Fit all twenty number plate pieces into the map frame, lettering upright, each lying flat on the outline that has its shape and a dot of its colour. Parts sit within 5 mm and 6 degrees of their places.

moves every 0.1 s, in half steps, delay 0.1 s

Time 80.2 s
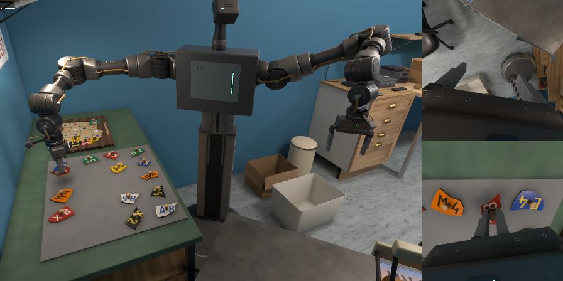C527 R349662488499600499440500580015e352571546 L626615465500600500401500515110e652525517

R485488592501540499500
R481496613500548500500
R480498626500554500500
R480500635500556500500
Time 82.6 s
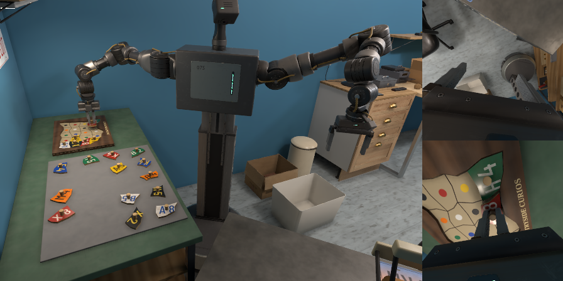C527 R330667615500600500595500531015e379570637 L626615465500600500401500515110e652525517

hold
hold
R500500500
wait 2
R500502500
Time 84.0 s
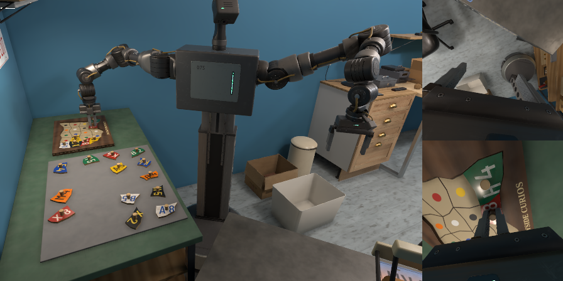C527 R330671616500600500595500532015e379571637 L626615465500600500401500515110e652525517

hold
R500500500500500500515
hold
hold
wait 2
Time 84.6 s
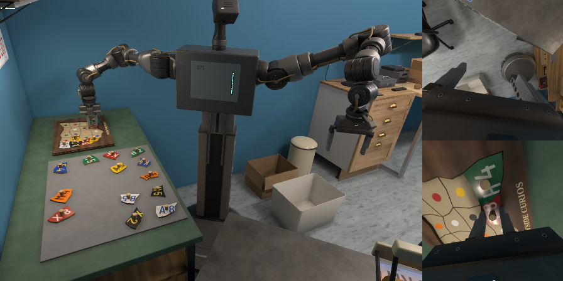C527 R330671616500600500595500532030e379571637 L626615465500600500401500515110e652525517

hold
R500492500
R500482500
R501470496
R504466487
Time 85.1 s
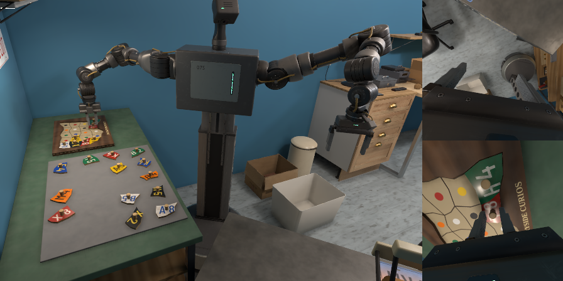C527 R330668616500600500595500532030e380569637 L626615465500600500401500515110e652525517

R507470470
R511478455
R519486432
R525492412
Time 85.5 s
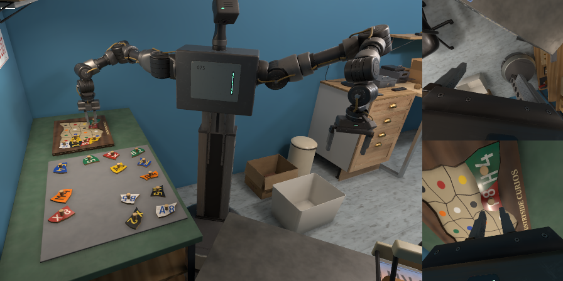C527 R332663610499600500595501532030e380567637 L626615465500600500401500515110e652525517

R533496395e467494465 Le501500501
R538500384
R544500375
R550500372
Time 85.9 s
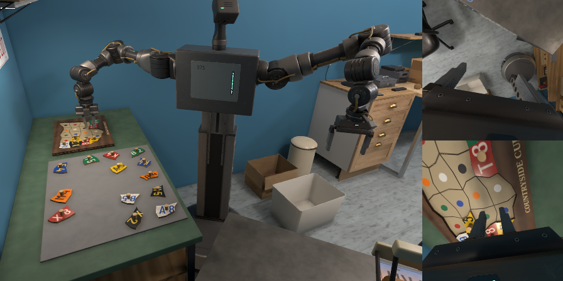C527 R339663588499600500595500531030e374566631 L626615466500600500401500515110e652525517

R551500374e445498424 Le500500500
R554500376e445494413
R560500379e444504406
R562500379e448512399
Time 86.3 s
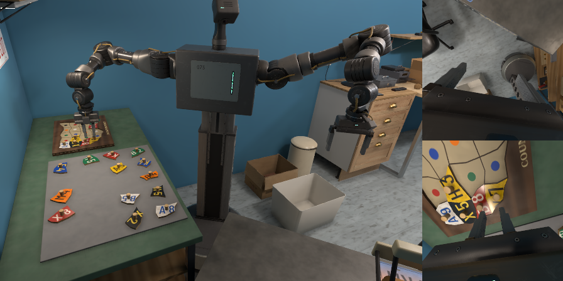C527 R349663562499600500595501532030e363566617 L626615465500600500401500515110e652525517

R567500380e452514389
R568500382e458514380
R571500385
R574500387
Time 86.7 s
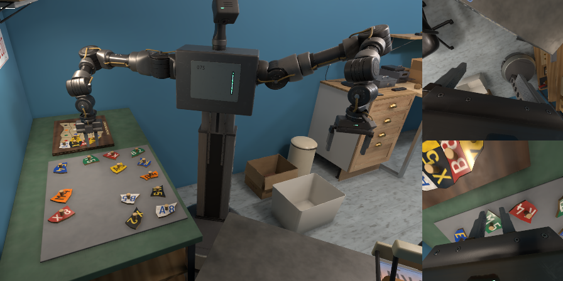C527 R362663538499600500595501532030e353568595 L626615465500600500401500515110e652525517

R581500389
R581500392
R585498393e505504349
R587498394
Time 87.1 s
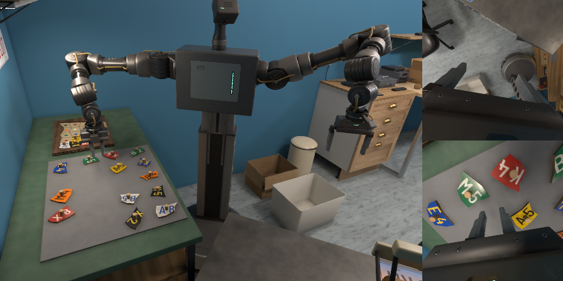C527 R380663513500600500595500531030e350571559 L626615465500600500401500515110e652525517

R591498396
R595500400
R598500403e552492358
R599500407e565486362
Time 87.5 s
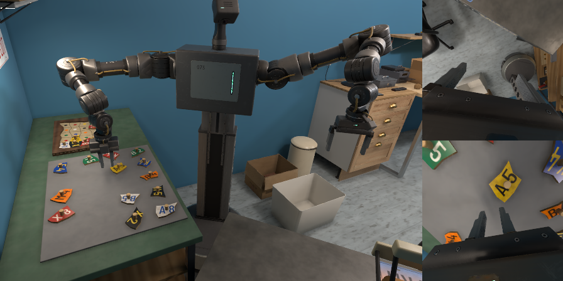C527 R399663492500600500595500532030e357571529 L626615465500600500401500515110e652525517

R598498411e574488371
R605500413e579496385
R604500417e588494390
R608496418e595492397
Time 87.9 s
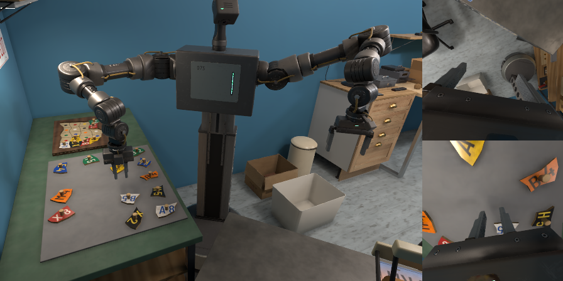C527 R417663476500600500595500531030e369570510 L626615465500600500401500515110e652526517

R609502422e599502410
R614498421e605504415
R611500429e607504428 Le499494499
R610500434e608506435
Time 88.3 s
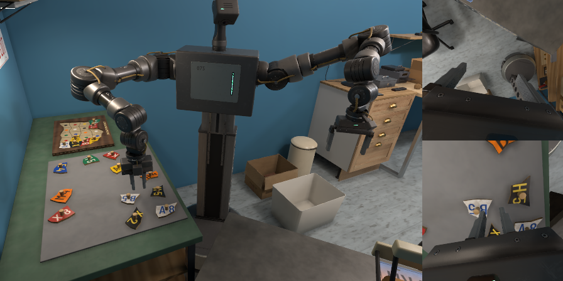C527 R439663460500600500595500532030e389569490 L626615465500600500401500515110e652526518

R603502441e603504449
R590510451
R572510461e577498472
R553514471e565498477
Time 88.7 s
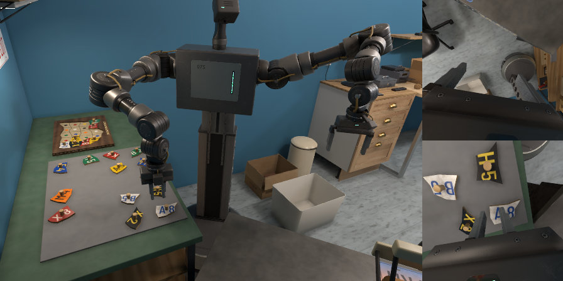C527 R458664448500600500595500531030e410570479 L626615465500600500401500515110e652524517

R532508481e541496487
R517504491e523498491
R506504497
hold
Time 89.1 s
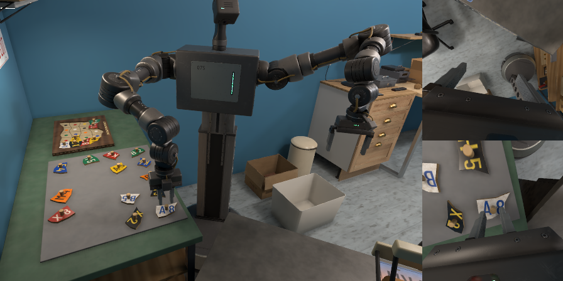C527 R465665445500600500595500532030e419570476 L626615465500600500401500515110e652525517

hold
hold
R500512500
R500524500
R500532500
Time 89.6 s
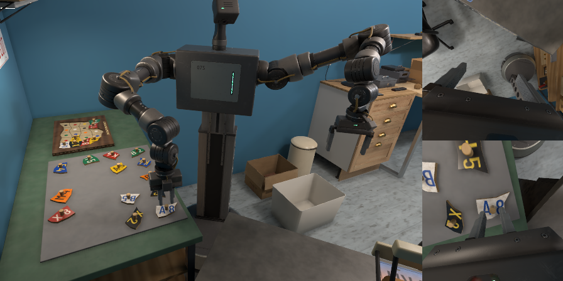C527 R465666445500600500595500532030e420571476 L626615465500600500401500515110e652525517

R499530499500500500480
R500520500
R500510500
hold
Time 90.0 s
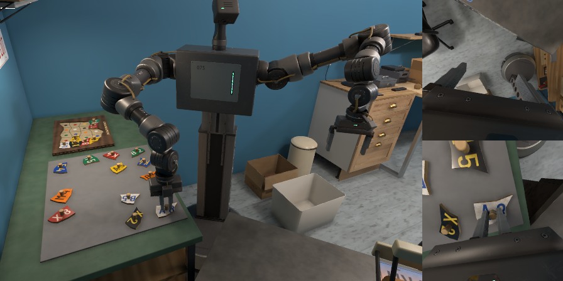C527 R465672445500600500595500532015e421575476 L626615465500600500401500515110e652525517

hold
R500502500500500500495
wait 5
R500488500
R499470501
R493452501
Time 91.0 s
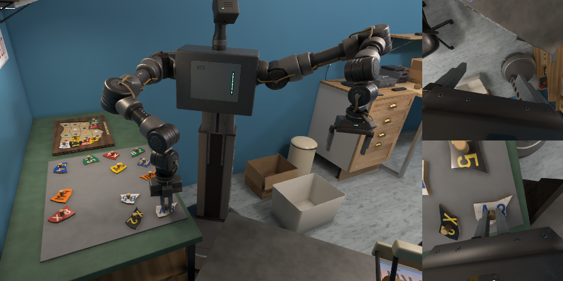C527 R465672445500600500595500532015e421575476 L626615465500600500401500515110e652525517

R487446507500498500500
R475454514501492499500
R458464523501486499500e453466513 Le501500501
R432480535500480500500e431474525
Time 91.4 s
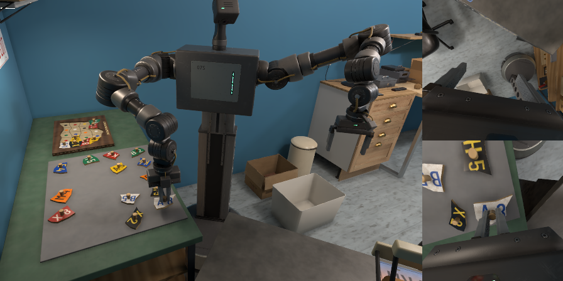C527 R462662446500600500594500534015e416568477 L626615465500600500401500515110e652525517

R413488546500476500500e416476535
R397496559501470501500
R388498569503466500500
R383500576500466500500
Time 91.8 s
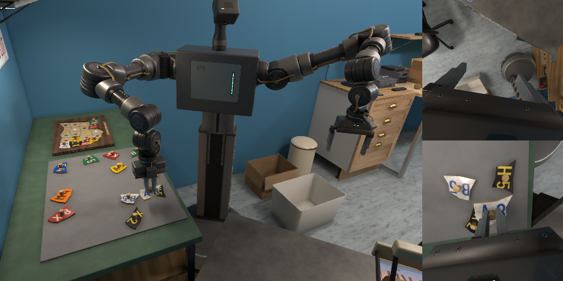C527 R446659455500600500587500549015e400563483 L626615465500600500401500515110e652525517

R382500580500464500500
R386500585501464501500e398492587
R386500588501462501500e401492599
R392498590500464500500e409492607
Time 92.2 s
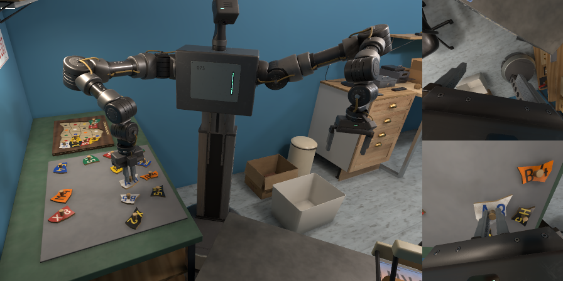C527 R423659471500600500572500569015e378562500 L626615465500600500401500515110e652525517

R392500596500464500500
R394500600501464501500
R398500602501462501500
R402500603501462501500
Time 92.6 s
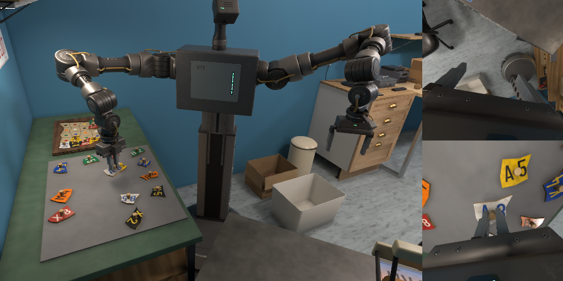C527 R401659491500600500552500585015e360562524 L626615465500600500401500515110e652525517

R406500604500464500500
R409500610500464500500
R412500613500462500500
R418502615501462501500
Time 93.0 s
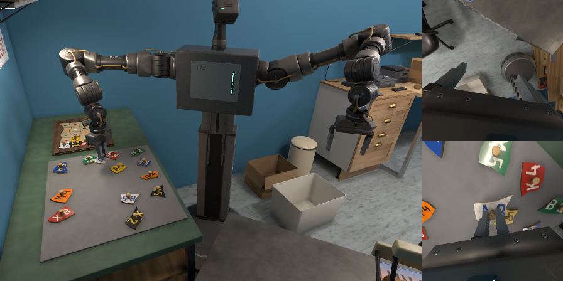C527 R380659515500600500525500597015e349568566 L626615465500600500401500515110e652525517

R421502618501462501500e513530664
R425500620501464501500e526508654
R426500624501464501500e534476642
R431498625500462500500e542456625 Le500498500
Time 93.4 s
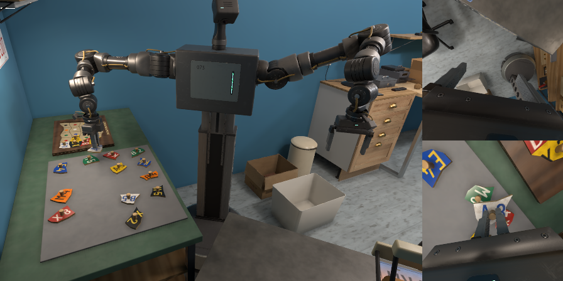C527 R365659539500600500500500600015e354570598 L626615465500600500401500515110e652525517

R432498627499462501500e551454617
R438498627499462501500e556468608
R441500629500462503500e560480601
R446500632501464501500e559480586
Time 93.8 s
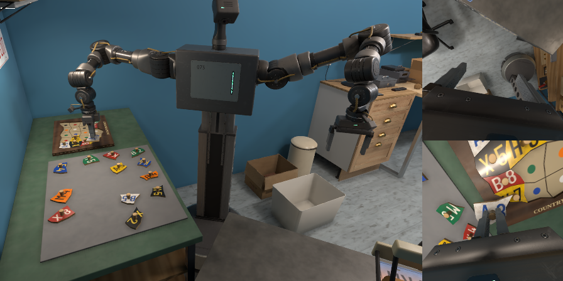C527 R353659562500600500477500597015e362563615 L626615465500600500401500515110e652525517

R450500628500464500500e555478570
R459502619500466500500e550480560
R467506605500470500500e542486546
R477512581500478500500e527496529
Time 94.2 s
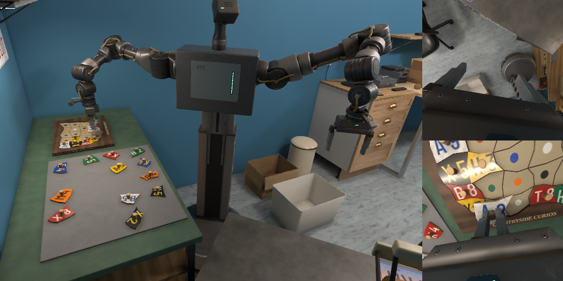C527 R343659588500600500454500589015e374559631 L626615465500600500401500515110e652525517

R482520561501484501500
R488530538501490501500
R490534521501494501500
R496528507500496500500
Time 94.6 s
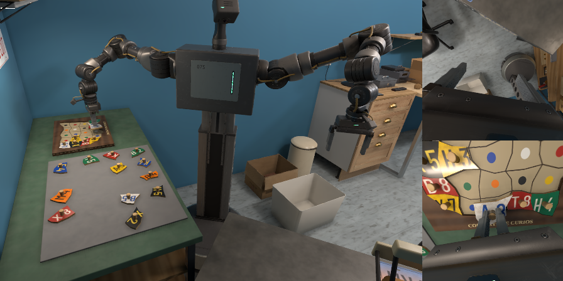C527 R340663601500600500443500582015e378560635 L626615466500600500401500515110e652525517

R499522501
hold
hold
hold
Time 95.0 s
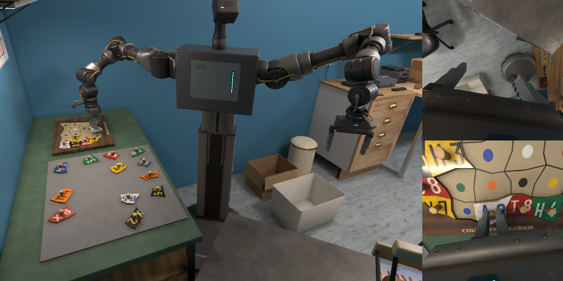C527 R339668602500600500442500581015e377562634 L626615465500600500401500515110e652525517

R503502500
R504504499
R504508499
R501512501
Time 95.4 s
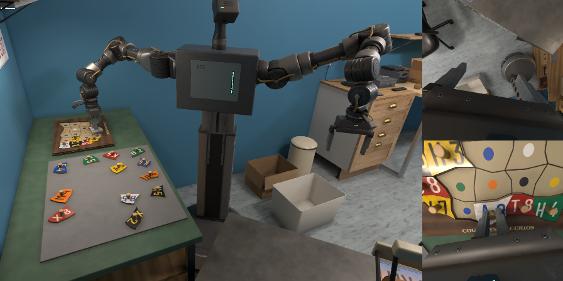C527 R339668602500600500442500581015e377562634 L626615465500600500401500515110e652525517

R500512503
R501510504
R500504503
hold
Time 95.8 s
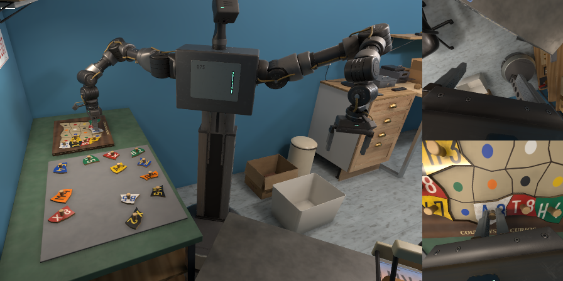C527 R340671603500600500442500581015e377563634 L626615465500600500401500515110e652525517

hold
hold
R500500500500500500515
hold
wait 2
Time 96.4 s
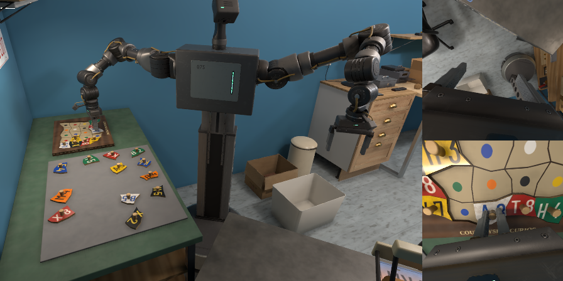C527 R339671603500600500442500581024e377563634 L626615465500600500401500515110e652525517

hold
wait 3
R500492500
R501482499
R503472494
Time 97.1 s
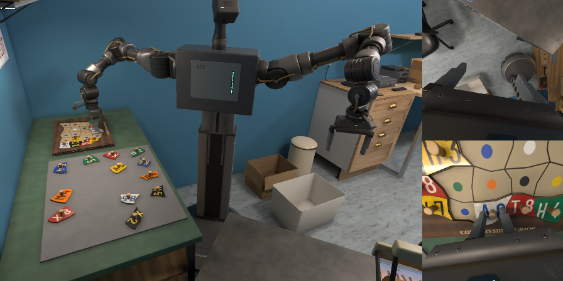C527 R339669603500600500442500581030e377562634 L626615465500600500401500515110e652525517

R506468489
R510472476e503488503
R515480459e496496496
R523488436e484502485
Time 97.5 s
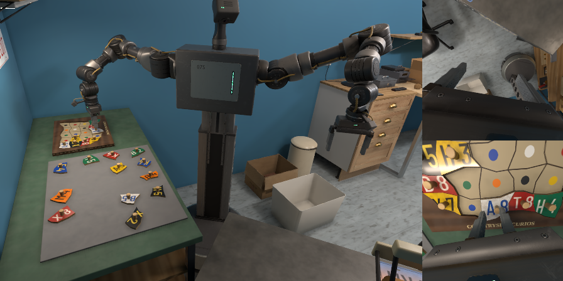C527 R341664599500600500442500581030e377560634 L626615465500600500401500515110e652525517

R532494419e473506471
R541498401e463514458
R550500392e457516450
R557498385e450518434
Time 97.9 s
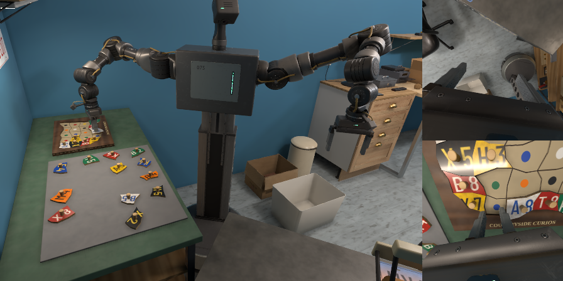C527 R348663582500600500442500581030e373561629 L626615465500600500401500515110e652525517

R561500386
R565500385
R568500388
R572500392
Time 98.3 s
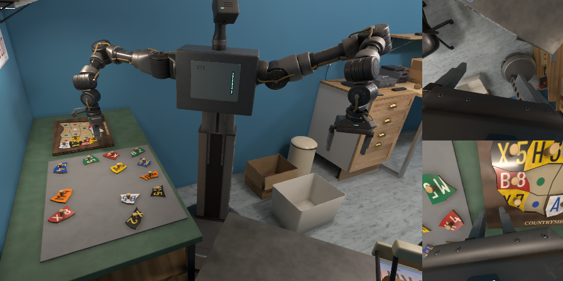C527 R360663559499600500442500581030e362564614 L626615465500600500401500515110e652525517

R577500393
R579500396
R582500399
R585500404
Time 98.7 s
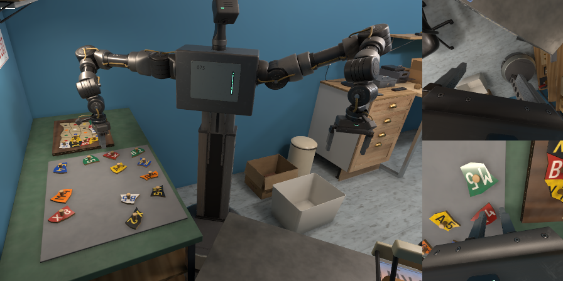C527 R375663537500600500442500581030e352568590 L626615465500600500401500515110e652525517

R584502409
R580504419e505518354
R574508430
R557508447
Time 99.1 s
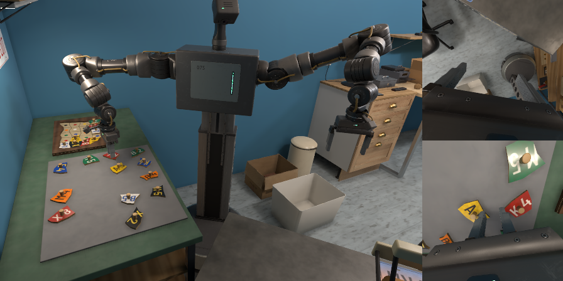C527 R392663519500600500442500581030e350573560 L626615465500600500401500515110e652525517

R545510463
R527510476
R515508487
R506504494
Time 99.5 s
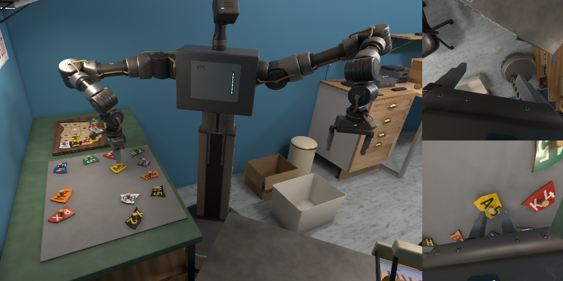C527 R400665512500600500442500581030e353575543 L626615465500600500401500515110e652525517

hold
hold
hold
R499512501
R500526503
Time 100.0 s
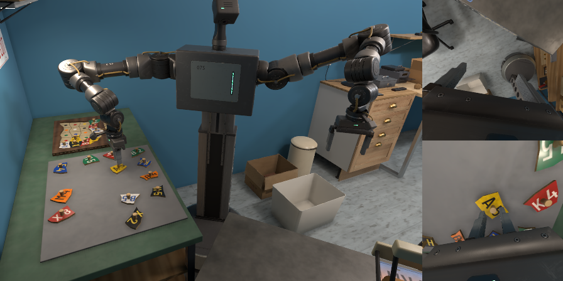C527 R400666511500600500442500581030e353575542 L626615465500600500401500515110e652525517

R500534503
R499530501500500500480
R499520501
R500510500
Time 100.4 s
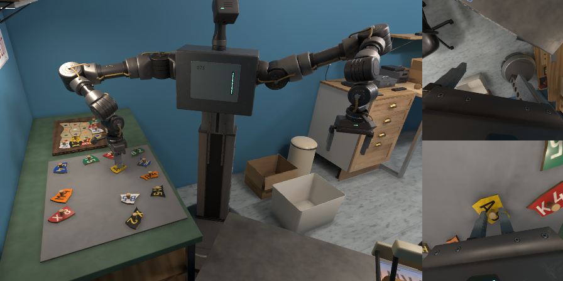C527 R400672512500600500442500581018e353578541 L626615465500600500401500515110e652525517

hold
hold
R500504500500500500495
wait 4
R500488500
R500472500
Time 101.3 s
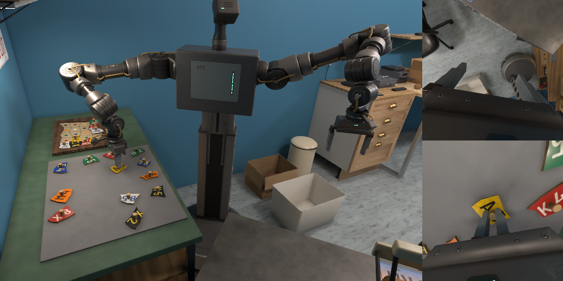C527 R400672512500600500442500581015e353579541 L626615466500600500401500515110e652525517

R496454504
R490446510500498500500e493466518
R482452521500494500500e486462537
R468466533500492500500e485470558
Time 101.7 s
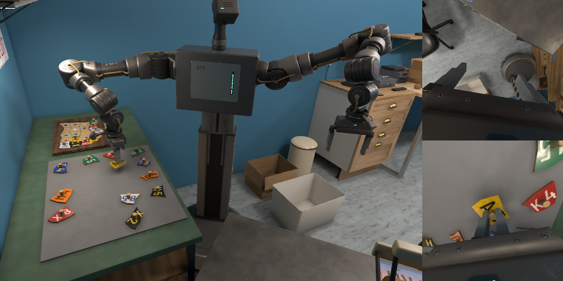C527 R399664512500600500442500581015e352574544 L626615465500600500401500515110e652525517

R451480550500488500500
R434490564500482500500
R422496580500478500500
R413498591500476500500
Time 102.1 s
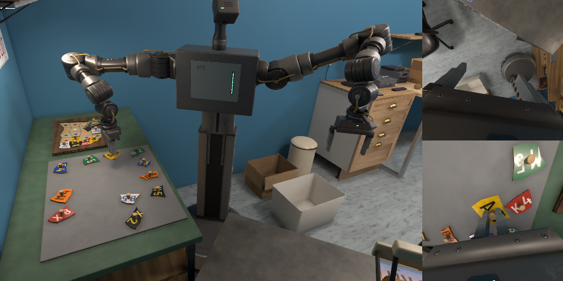C527 R390659522500600500435500576015e349570561 L626615465500600500401500515110e652525517

R412498599500476500500
R409500601500474500500e529482654
R411500600501474501500e538470633
R411500603501474501500
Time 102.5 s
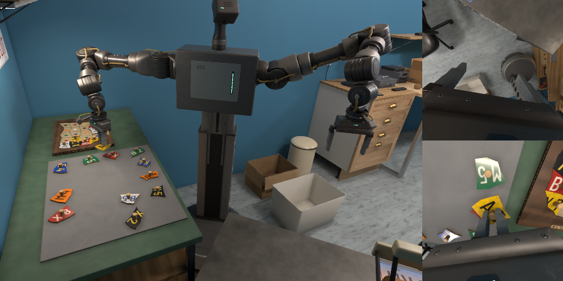C527 R373659541501600499423501564015e353568594 L626615466500600500401500515110e652525517

R411500603500474503500
R412500607499472501500
R413498608500472500500e549484584
R416498608500474500500
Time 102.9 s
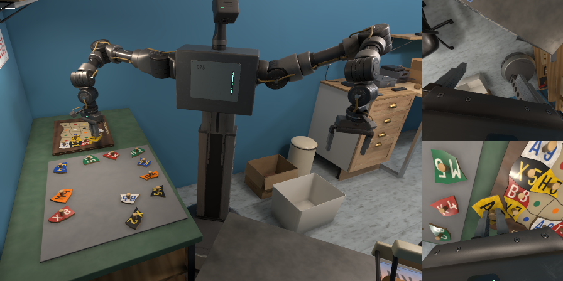C527 R355659562500600500413500549015e363562616 L626615465500600500401500515110e652525517

R419500608500474500500
R421500610501474501500
R423500610501474501500e523488528
R422500611501474501500
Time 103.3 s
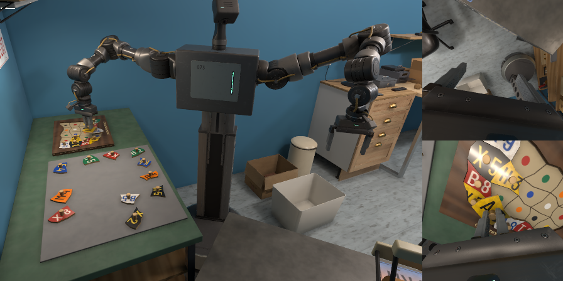C527 R336659587500600500405500530015e371558627 L626615465500600500401500515110e652525517

R423500613499474501500
R429500610500474500500
R436502600501476501500
R444506585501478501500
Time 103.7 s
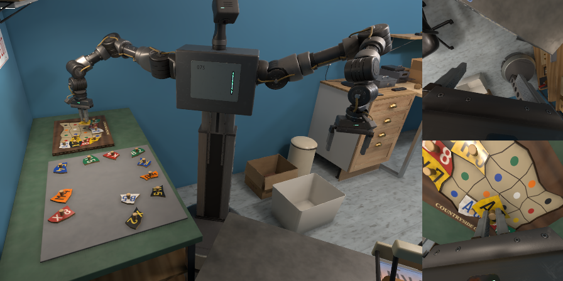C527 R324659607501600499401501515015e372557628 L626615466500600500401500515110e652525517

R457514570501484501500
R468522553501488501500
R481528531501492501500
R489532517e491532492
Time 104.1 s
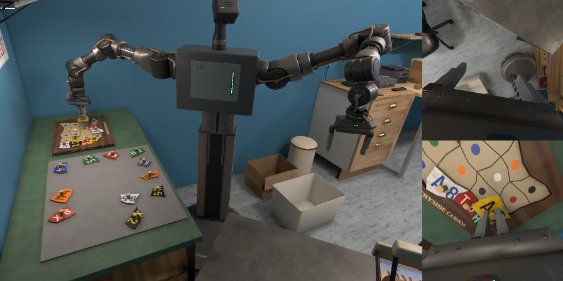C527 R314662623500600500400500502015e367560623 L626615465500600500401500515110e652525517

R496528507
R499522501
R501512499
hold
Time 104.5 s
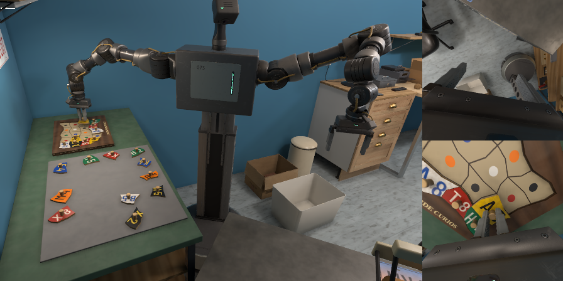C527 R313667625500600500400500501015e367564622 L626615465500600500401500515110e652525517

hold
hold
R501500501
R500502503
R499508501500498500500
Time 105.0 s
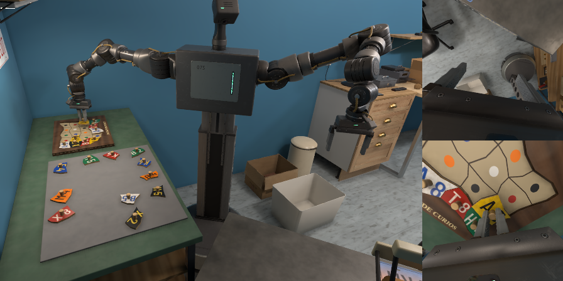C527 R313668625500600500400500501015e367564622 L626615465500600500401500515110e652525517

R500512500
R501512501
R504510504
hold
